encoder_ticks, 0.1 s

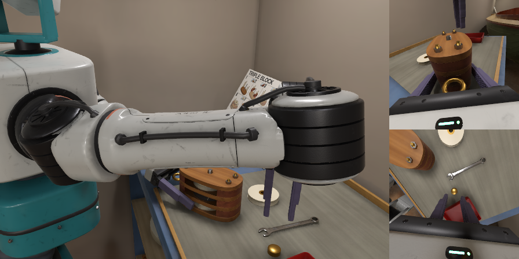R joints 112 59 -117 105 -81 80 6, 448 -314 123, 0 0 -100, 59 -81 0, 40. L joints 67 38 -111 101 -124 -11 7, 438 -60 33, 25 -92 -31, -96 -26 0, 98. Torso joints 389. Base. Camera -59 -652 552, 58 72 -38, 79 -62 1
3325,2723,719,3241,1126,2955,2120,40,2815,2483,783,3196,633,1922,2123,98,389,0,0,2048

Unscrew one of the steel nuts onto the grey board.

3380,2665,710,3246,1178,2975,2445,40,2816,2485,785,3198,633,1921,2123,88,388,0,0,2048
